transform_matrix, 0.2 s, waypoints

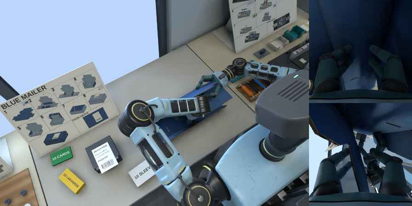R 447 -112 869, 1 98 -18, -96 -4 -26, 40, tips 19 -28 131, 19 28 131, -19 28 131, -19 -28 131. L 419 1 808, 41 -2 -91, 91 -3 41, 38, tips 19 27 131, 19 -27 131, -19 -27 131, -19 28 131. Base. Camera 22 344 1752, 48 -22 -85, -51 -86 -6
right matrix: 0.263 -0.965 0.009 0.447 -0.173 -0.038 0.984 -0.112 -0.949 -0.260 -0.177 0.869; gripper: 0.040; thumb: 0.019 -0.028 0.131; index: 0.019 0.028 0.131; middle: -0.019 0.028 0.131; ring: -0.019 -0.028 0.131
left matrix: 0.035 0.910 0.413 0.419 0.999 -0.031 -0.016 0.001 -0.002 0.413 -0.911 0.808; gripper: 0.038; thumb: 0.019 0.027 0.131; index: 0.019 -0.027 0.131; middle: -0.019 -0.027 0.131; ring: -0.019 0.028 0.131
base: 0.000 0.000 0.000

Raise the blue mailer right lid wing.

right matrix: 0.102 -0.995 0.006 0.476 -0.176 -0.012 0.984 -0.111 -0.979 -0.101 -0.177 0.880; gripper: 0.036; thumb: 0.019 -0.024 0.130; index: 0.019 0.028 0.132; middle: -0.019 0.029 0.131; ring: -0.019 -0.028 0.132
left matrix: 0.033 0.907 0.419 0.418 0.999 -0.030 -0.015 0.001 -0.001 0.419 -0.908 0.798; gripper: 0.060; thumb: 0.019 0.028 0.131; index: 0.019 -0.048 0.132; middle: -0.019 -0.047 0.132
